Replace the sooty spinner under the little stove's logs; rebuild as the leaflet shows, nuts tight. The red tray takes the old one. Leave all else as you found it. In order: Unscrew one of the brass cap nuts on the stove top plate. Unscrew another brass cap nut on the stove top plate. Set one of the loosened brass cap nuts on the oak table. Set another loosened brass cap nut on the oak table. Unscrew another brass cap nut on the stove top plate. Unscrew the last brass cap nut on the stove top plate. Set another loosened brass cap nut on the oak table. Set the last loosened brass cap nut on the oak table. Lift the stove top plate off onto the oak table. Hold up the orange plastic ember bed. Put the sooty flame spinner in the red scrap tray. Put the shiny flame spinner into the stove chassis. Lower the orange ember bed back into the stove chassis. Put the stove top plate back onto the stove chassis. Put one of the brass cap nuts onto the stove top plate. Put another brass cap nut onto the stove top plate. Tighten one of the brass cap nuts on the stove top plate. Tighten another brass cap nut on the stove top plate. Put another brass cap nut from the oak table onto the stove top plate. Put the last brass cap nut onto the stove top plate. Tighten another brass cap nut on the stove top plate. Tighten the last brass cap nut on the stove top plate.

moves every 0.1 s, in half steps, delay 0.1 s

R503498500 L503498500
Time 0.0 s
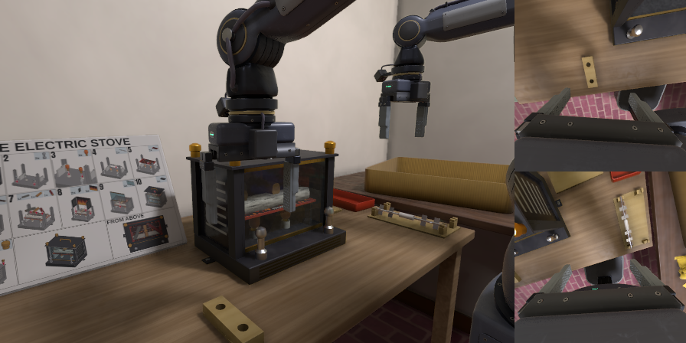C510 R588511430500600500591500542110e654441391 L498533352500600500591500541110e556440311

R503494500 L503492500
R503480500e500482500 L503480500e500482500
R501462498e500464500 L501462498e500464500
R503448497e500452500 L501448498e500452500
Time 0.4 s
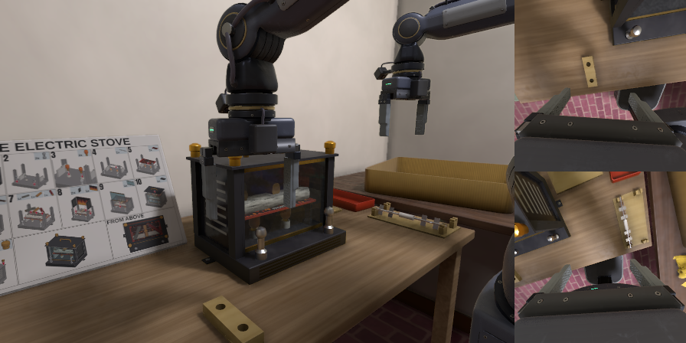C510 R588507431500600500591500542110e654438391 L498530352500600500591500541110e556436311

R504446498e500454500 L503444500e501452498
R503448500e500454500 L503446500e501454498
R503458500e499456502 L504458498e499456502
R501474498e499464502 L501474498e495464503
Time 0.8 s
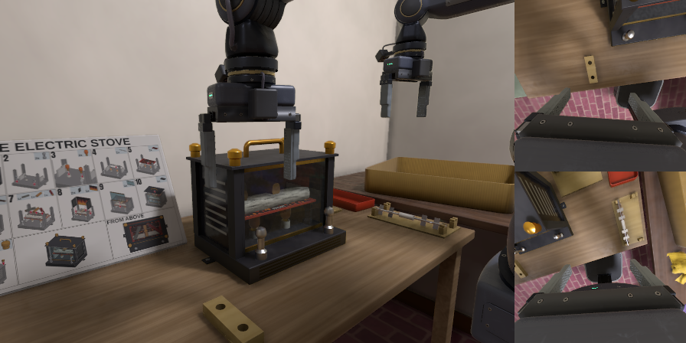C510 R588498431500600500591500542110e654430391 L498520352500600500591500541110e556429311

hold
hold
hold
hold
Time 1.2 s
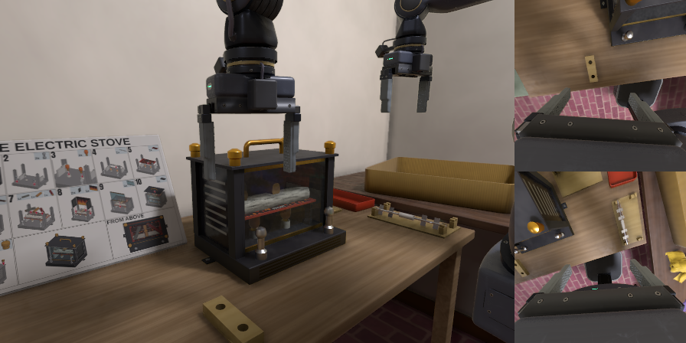C510 R588496430501600500591500542110e654426391 L498518352500600500591500541110e555425312

hold
L503498500 B502503503
B506513513
B512528527
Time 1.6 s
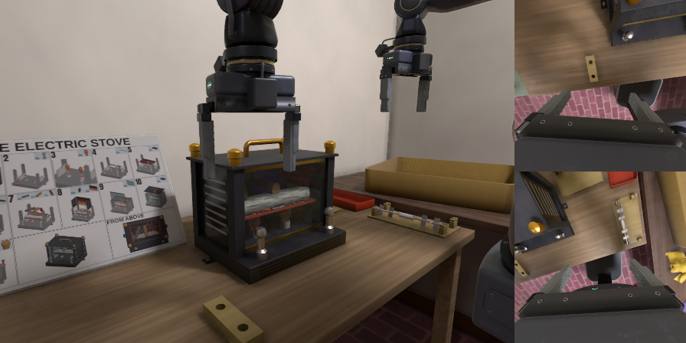C510 R587496430500600500591500542110e654426391 L497518351500600500591500542110e555425311

B518542540
B522552548
R497500497 B524555552
B523554551
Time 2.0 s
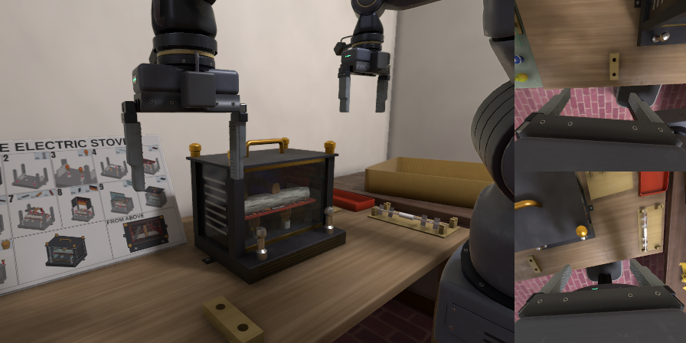C510 R551496422501600500584500554110e623426392 L473519332500600500584500554110e536425299

B520548546
B515536535
B509521521
hold
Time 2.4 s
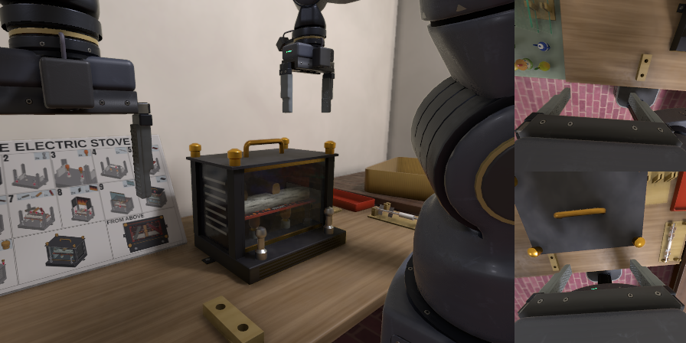C510 R525496411501600500578499563110e600426389 L457519313500600500578500562110e523424288

L507496502
hold
hold
hold
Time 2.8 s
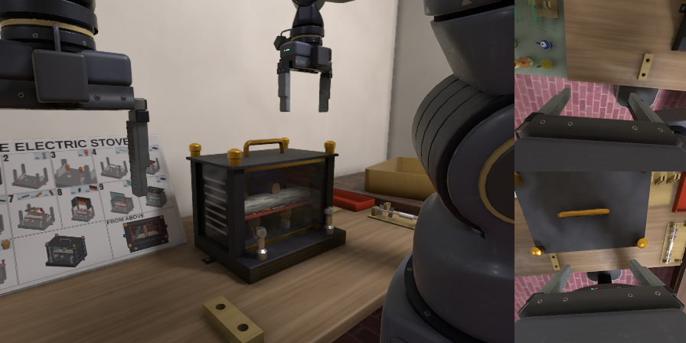C510 R526496412500600500578500563110e600426389 L458518314500600500578500562110e523424288

hold
hold
E499501
E490514
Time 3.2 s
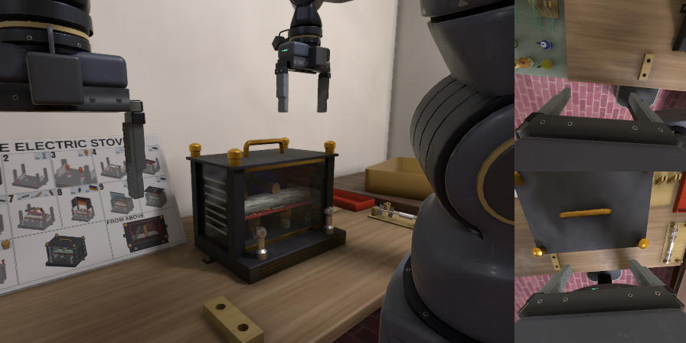C510 R525496412501600500578500563110e599426389 L457518313500600500578500562110e523425288

E471538
E451564
E442576
E451564
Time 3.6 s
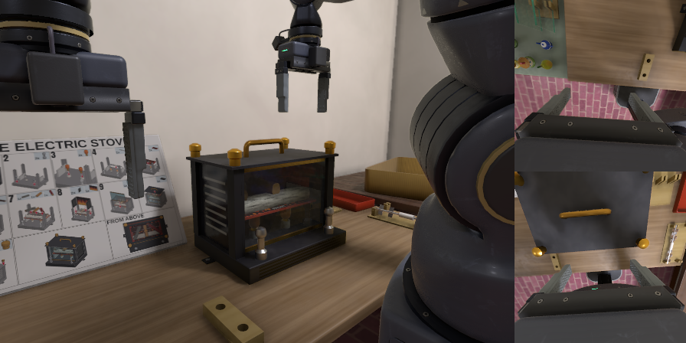C510 R525496412501600500578500563110e599426389 L457518313500600500578500562110e523425288

hold
hold
hold
hold
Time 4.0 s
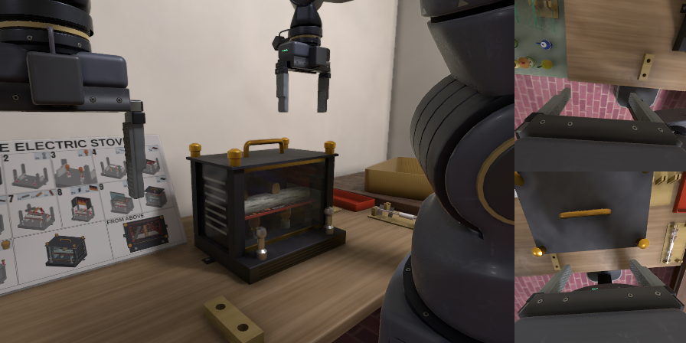C510 R525496412501600500578500563110e599426389 L457518313500600500578500562110e523425288

hold
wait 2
R508502506500520500460 L503480500
R514506511500542500460 L503460503500504500500
R523510519500568500460 L511438519500520500500
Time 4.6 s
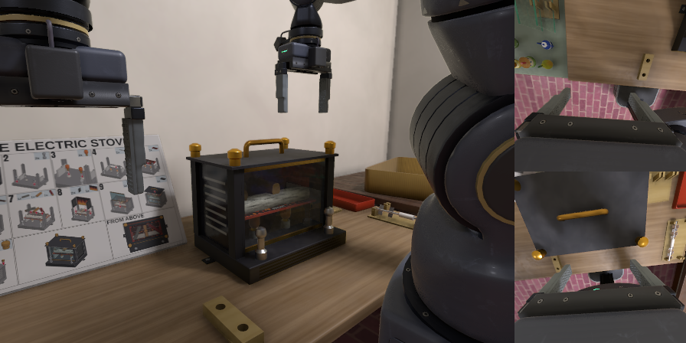C510 R525497412501600500583499555110e599426389 L457516313500600500578500562110e523424288

R528514525500586500460 L520430536500540500460
R530516529500596500460 L530450562500568500460
R530516529500600500468 L537480581500590500460
R530516527500598500500 L541500592500600500500
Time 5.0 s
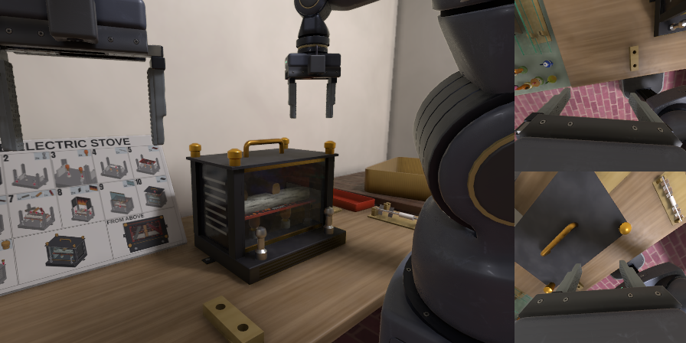C510 R531500417501600500600499498070e601425388 L461505323500600500595500531108e527424287

R530516529502600501500 L543504593502604501460
R530514529502600501500 L543504591502602501460
R532514528500600500500 L544504592500602500474
R532516528500598500500 L541502592500600500500
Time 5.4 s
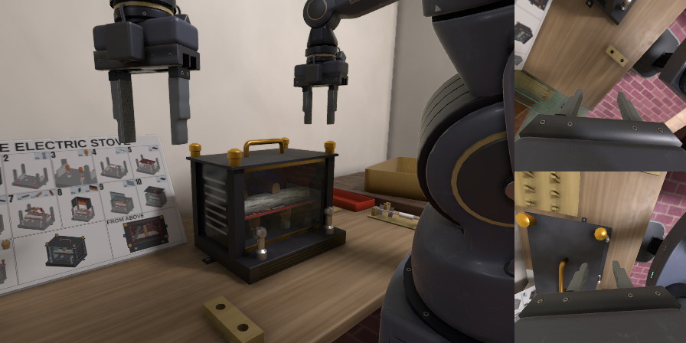C510 R536503424500600500575500434045e602424385 L469506342499600500592500460057e523424288

R530518529500600500500 L542502595501604498500
R529516528500598500500 L541502592501602498500
R530514527500596500500 L543502591500602500500
R524510522502578501500 L541502589502602501500
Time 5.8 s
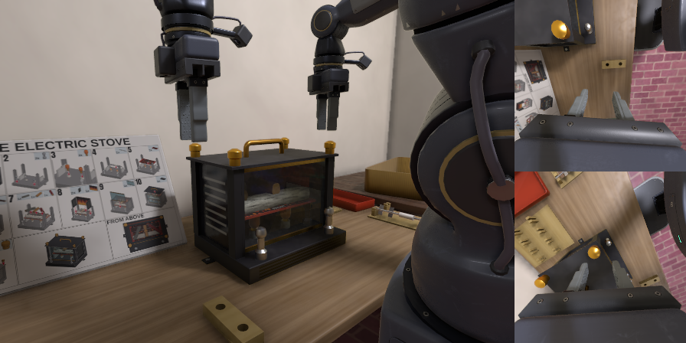C510 R542507429500600499515499401045e601424383 L477507361500600499542499409046e515426295

R519508515502560501500e486502486 L541504592503604500500
R511506509501532498500 L541504592501602498500
L539502585500596500500
L533502570502578501500
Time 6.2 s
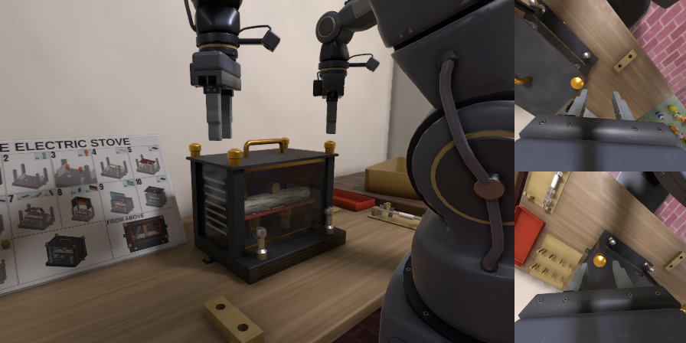C510 R545508432500600500479500402045e599424381 L485508380500600499471499404046e507429305

L526502551503556500500
L514500524501530498500
L505498507500510500500
hold
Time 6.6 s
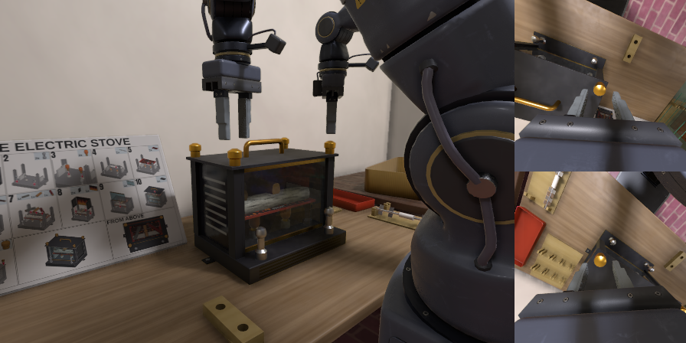C510 R545508432500600500479500402045e598424381 L489508389501600500440500420046e502432313

hold
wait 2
R504498498 L503498497
hold
hold
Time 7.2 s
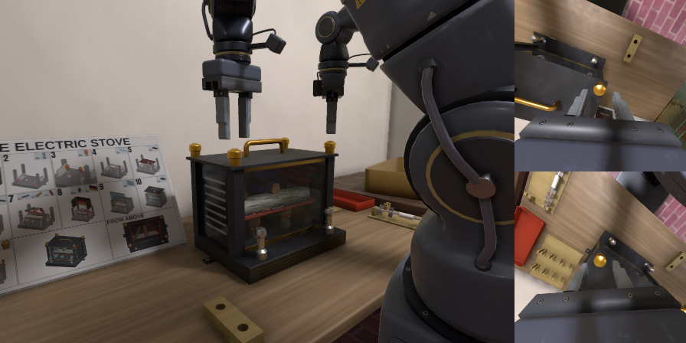C510 R545508432500600500479500402045e598424381 L489508389500600500440500420046e502432313

hold
R501508498 L502508501
R500518500499500502500 L502518501
R502530501 L502530501
R503536500 L502536501
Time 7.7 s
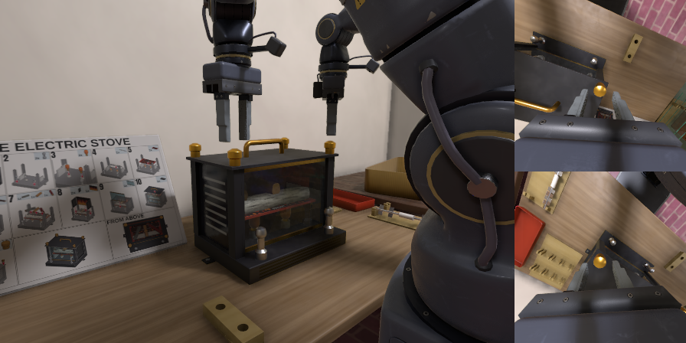C510 R545511433500600500479500402045e597425381 L489511389500600500440500420046e502433314

R501534498 L503536500
R501526498 L501526498
L501514498
R503504500
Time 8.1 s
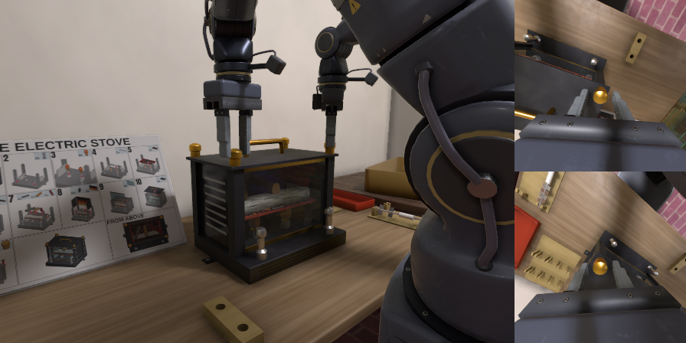C510 R545517432500600500479500402045e595426382 L489517389500600500440500420046e500434315

hold
R503500500500500500460 L503498500500500500460
R501500498500500500460 L503498500500500500460
R501500498500500500460 L501500498500500500460
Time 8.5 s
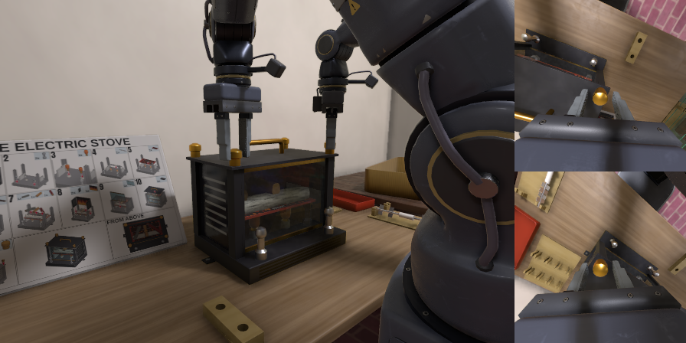C510 R545518433500600500479500402045e595426382 L490518389500600500440500420046e500434315

R501500498500500500462 L501500498500500500460
hold
hold
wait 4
R503498500500454500500 L501500498500454500500
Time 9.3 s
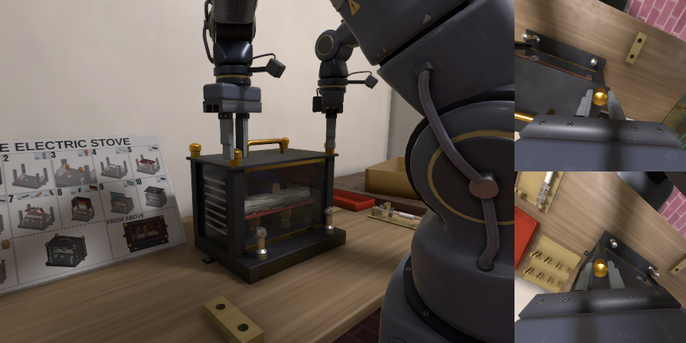C510 R545518432500600500479500402026e595426382 L489518389500600500440500420026e500434316

R503498500500408500500 L501498498500408500500
R501498498500382500500 L501498498500382500500
R501498498500380500500 L501498498499380502500
R501498498500384500500 L501498498499384502500
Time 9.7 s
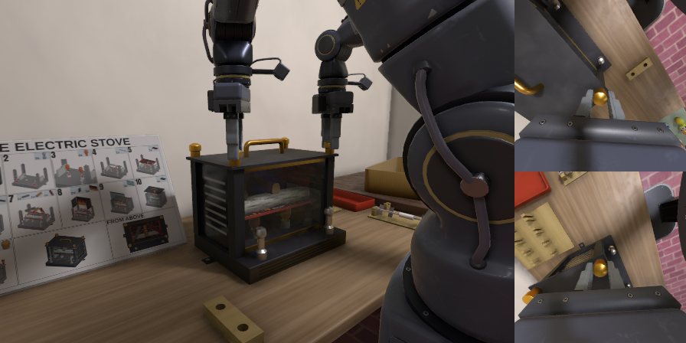C510 R545518433500600500540500408026e598425386 L490518389501600500498500400026e502433316

R503498497500384500500 L501498498499382502500
R503498497499382502500 L501498498500382500500
R503498497499382502500 L503498497500382500500
R503498497500380500500 L503498497500382500500
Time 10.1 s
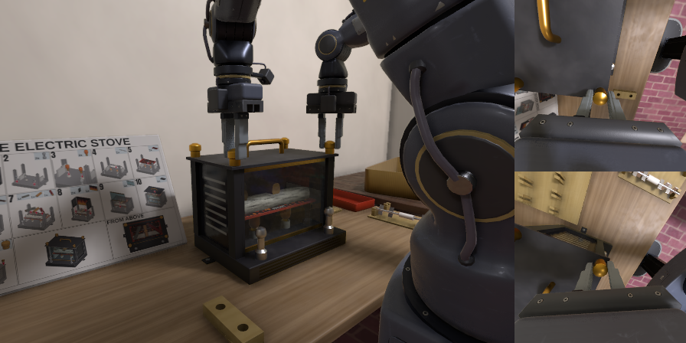C510 R545518433500600500595500467026e603426392 L489518389500600500572500431026e506431317

R503498497500380500500 L503498497498380499500
R503498497500380500500 L503498497498380499500
R504498498500382500500 L503498497498380499500
R504498498500384500500 L503498497498384499500
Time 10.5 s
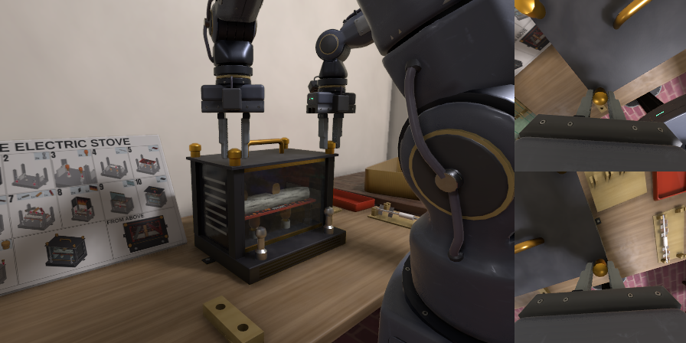C510 R545518433500600500587500549026e607426397 L489518389500600500600500508026e509429319

R504498498500382500500 L503498497498382499500e508498509
R504498498500384500500 L503498497498384499500
R504498498500382500500 L505498497498380499500
R504498498500382500500 L505498497498382499500
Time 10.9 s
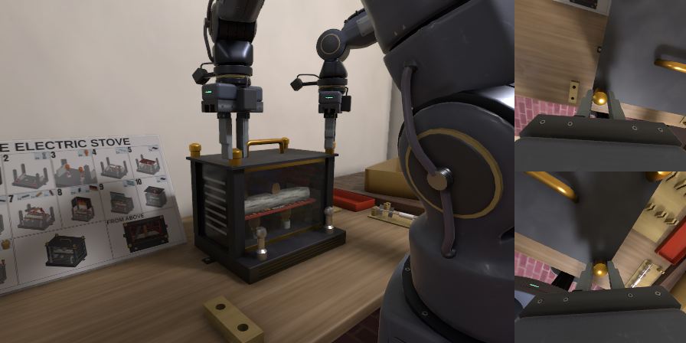C510 R545518433500600500522500598026e610427402 L489518389500600500561500579026e512428320

R504498498500382500500 L504498498501382498500
R504498498500382500500 L504498498501382498500
R504498498500384500500 L504498498501384498500
R504498498500382500500 L504498498500382500500
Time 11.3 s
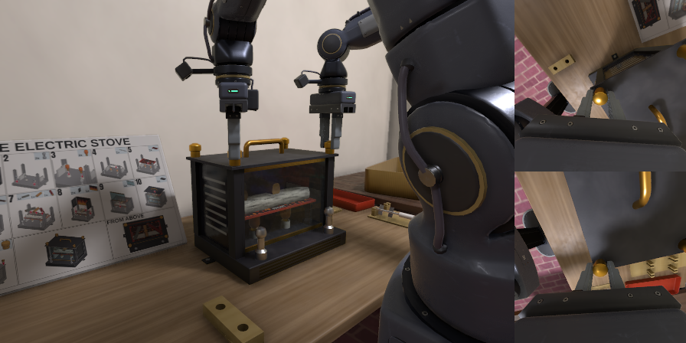C510 R545518432500600500443500582026e613429406 L489518389500600500483500598026e515427322

R504498498500382500500 L504498498500382500500
R503498500500384500500 L504498498500384500500
R503498500500384500500 L504498498500384500500
R503498500500384500500 L503498500500382500500
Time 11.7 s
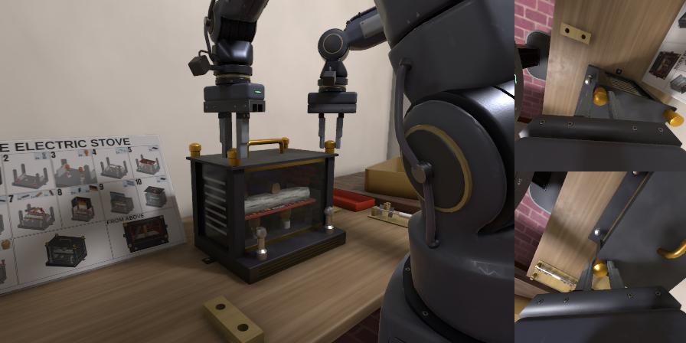C510 R545518432500600500400500503026e615431411 L489517389500600500410500544026e520426324

R503498500500388500510e504508514 L503498500501388498510
R503498500500426500500 L503498500500426500500
R503498500500468500500 L503500500500468500500
hold
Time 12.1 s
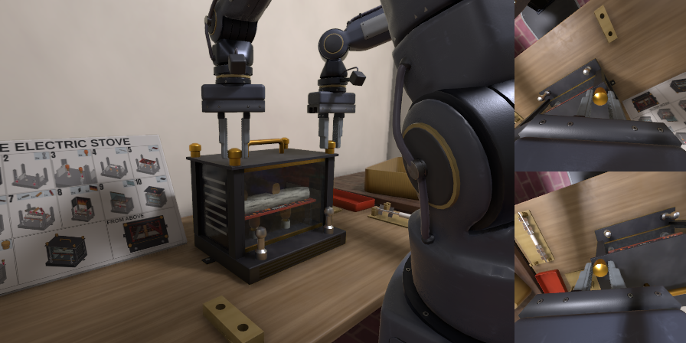C510 R545518432500600500412500452035e616432413 L489517389500600500400500493030e523425326

R501500498502506501500 L501498498500506500500
R501500498502546501500 L501498498500546500500
R501498498500588500500 L501498498500588500500
R500498497500612500500 L501500498500614500500
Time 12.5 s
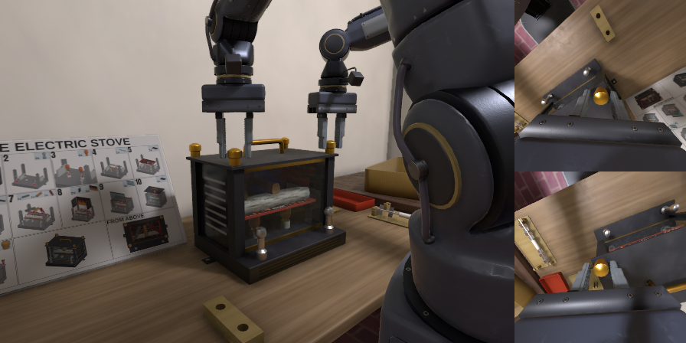C510 R545518433500600500405500468036e616432412 L490517389500600500401500511036e523425326

R500498497500620500500 L501498498500620500500
R501500498500618500500 L501498498500616500500
R501500498500620500500 L501498498500620500500
R501498498500618500500 L501498498501618498500
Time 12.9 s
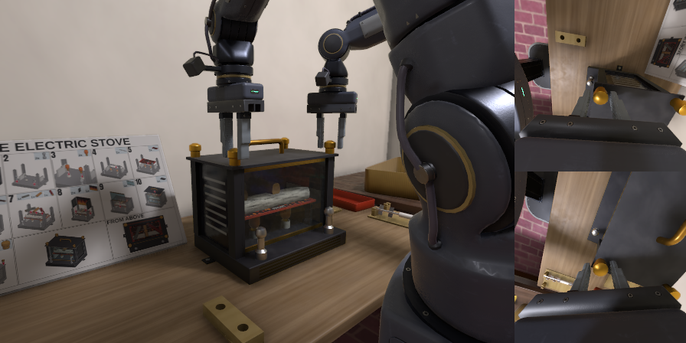C510 R545518433500600500418500557036e614430408 L490518389500600500449500586036e518426323

R501498498500620500500 L501498498501620498500
R501498498500618500500 L501498498500618500500
R501500498500618500500 L501500498502620501500
R501498498500618500500 L501500498502618501500
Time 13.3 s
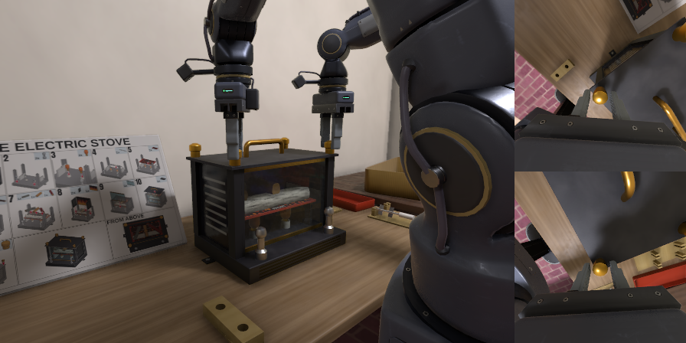C510 R545518433500600500478500597036e612428405 L490517389500600500521500598036e515427322

R501498498500618500500 L503500497500618500500
R501498498500620500500 L501498498500620500500
R501500498500616500500 L501498498500616500500
R501500498500620500500 L501498498500620500500
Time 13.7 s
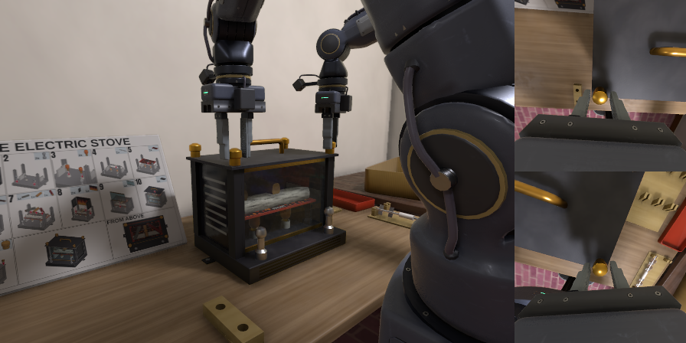C510 R545518433501600500557500582036e609427401 L489518389500600500586500551036e511428320

R503498497500620500500 L501498498500618500500
R503498500500620500500e483494473 L501498498502620501500
R503498500500618500500 L501500498502618501500
R501498498502616501500 L501500498500616500500
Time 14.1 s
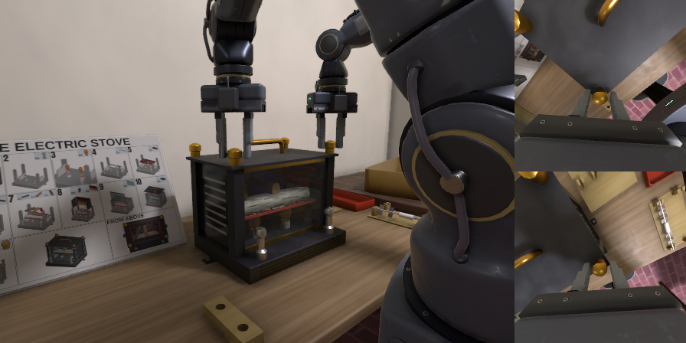C510 R545518433501600500599499513036e606426396 L490517389500600500595500470036e508430318

R501498498502618501500 L503498500500620500500
R501500498500616500500 L503498500500616500500
R501500498500618500500 L501498498500618500500
R501498498500618500500 L501500498500618500500
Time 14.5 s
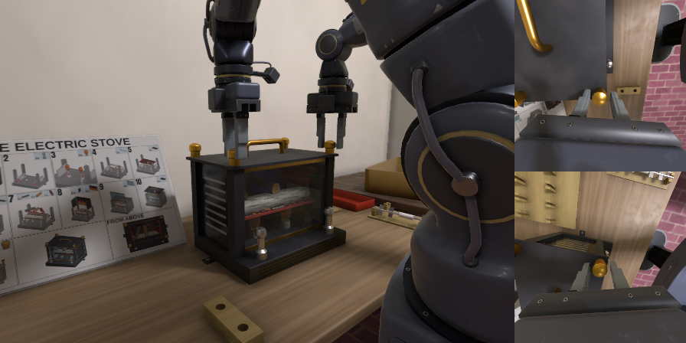C510 R545518432500600500576500435036e603425391 L490517389500600500542500409036e505431317

R501498498500618500500 L501500498502618501500
R503498500500618500500 L503498500502620501500
R501500498500610500464 L501498498500610500464
R501498498502574501500 L501498498500572500500
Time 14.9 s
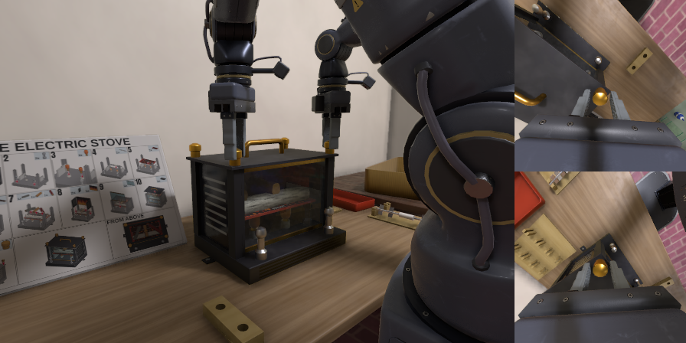C510 R545517433500600500502500400036e598425386 L490517389500600500460500408036e501433316

R501500498502532501500 L501498498500532500500
L503498500
hold
L503498500500500500500
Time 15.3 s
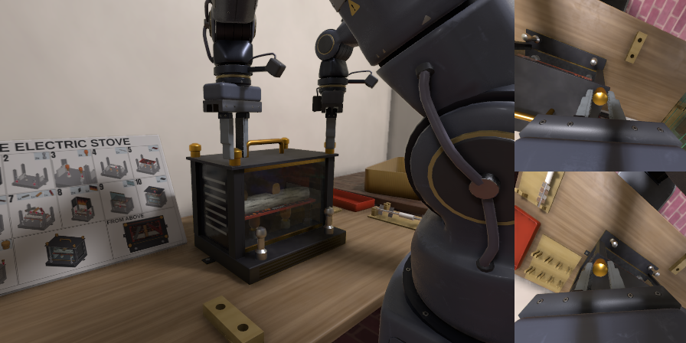C510 R545517433500600500479500402026e596426383 L489517389500600500440500420026e500434315

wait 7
R504500498500454500500 L503498500500454500500
R504500498500408500500 L503498500500406500500
R504500498500384500500 L503498500500382500500
R504500498500380500500 L503498500500382500500
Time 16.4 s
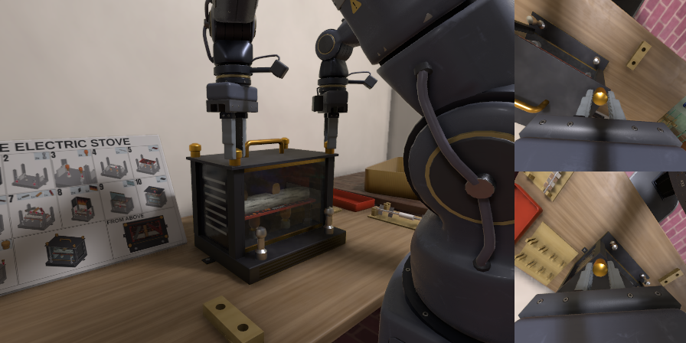C510 R545517433500600500509500400026e598425385 L489517389500600500467500406026e501433316

R504500498500380500500 L503498500500384500500
R504500498500382500500 L503498500500384500500
R504500498500382500500 L503498500500384500500
R504500498500382500500 L503498500500382500500
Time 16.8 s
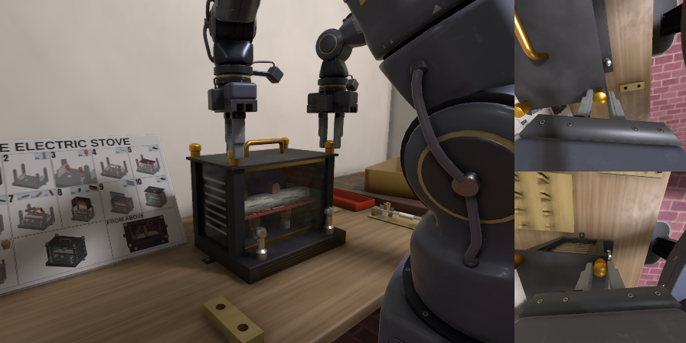C510 R545517433500600500580500440026e603425391 L489517389500600500548500412026e505431317

R504500498500380500500 L504498498500380500500
R504500498500380500500 L504498498500382500500
R504500498500378500500 L504498498498380499500
R504500498500380500500 L504498498498380499500
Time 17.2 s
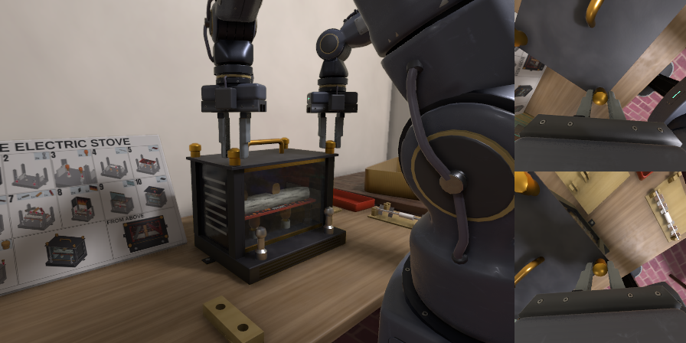C510 R545517433500600500598500518026e607426397 L489517389500600500597500476026e508429318

R504500498500384500500 L504498498500384500500
R504500498500380500500 L504498498500382500500
R504500498500378500500 L504498498500380500500
R504500498500382500500e506506515 L504498498500382500500
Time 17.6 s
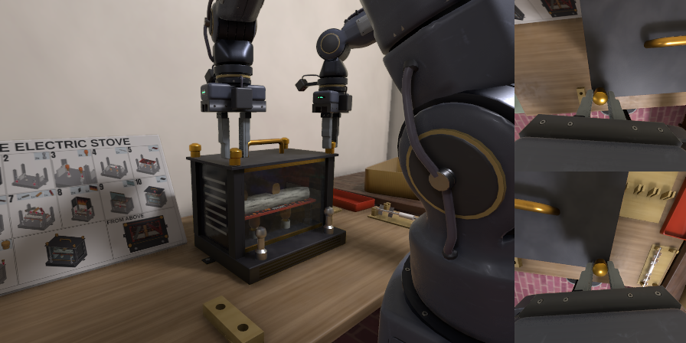C510 R545517433500600500552500586026e610427401 L489517389500600500583500556026e512428320

R504500498500380500500 L506498499501380498500
R504500498500378500500 L506498499501380498500
R504500498502380501500 L506498499501382498500
R504500498502380501500 L506498499501382498500
